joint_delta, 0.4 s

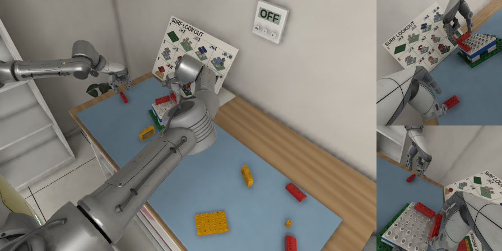R joints 92 16 -104 40 -39 41 138, 754 133 895, 0 0 -100, 43 90 0, 38, tips 12 13 134, 17 86 135, 7 49 68, -11 47 60. L joints 36 70 -40 111 57 -58 32, 657 365 871, 0 0 -100, -96 30 0, 16, tips 15 -28 134, 16 -73 136, 7 -47 80, -11 -43 71. Torso joints 659. Base. Camera 182 -453 1585, 51 46 -73, 66 -75 0

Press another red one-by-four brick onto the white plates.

R501495496498499503506485t502533494i503468493m500499500r500499500 L500500500500500500500499t500500500i500500500m500500500r500500500 B500500500
